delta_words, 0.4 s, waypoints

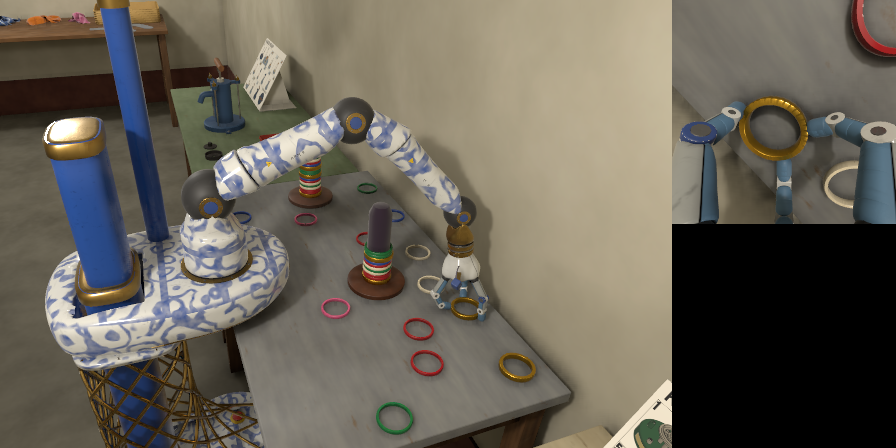R 323 832 986, 13 98 -13, -65 18 74, 66, tips 0 -57 151, 29 18 133, -28 16 133. Base. Camera 837, 1 52 85, 100 -2 0

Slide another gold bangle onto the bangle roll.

R left 1 down 2 away 1 tipaway 0 close 15t500515500i499497500m502499499 B500500500
